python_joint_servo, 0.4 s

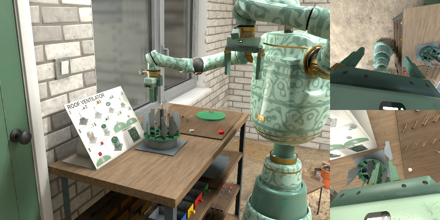R joints 67 42 -49 74 110 -131 -66, 550 -361 202, 1 -2 -100, -72 -70 1, 22. L joints 133 50 -105 102 -106 124 -147, 422 260 433, 0 0 -100, 43 -90 0, 110. Torso joints 407. Base. Camera 1010 1202 621, -30 -91 -28, -95 32 0
right.servo_j([1.169, 0.733, -0.853, 1.290, 1.922, -2.289, -1.144])
right.gripper.move(0.022)
left.servo_j([2.316, 0.874, -1.832, 1.782, -1.857, 2.165, -2.566])
left.gripper.move(0.110)
torso.move(0.407)
base.move(0.000, 0.000, 0.000)

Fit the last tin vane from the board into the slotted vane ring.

right.servo_j([1.035, 0.970, -0.768, 1.306, 1.918, -2.177, -1.208])
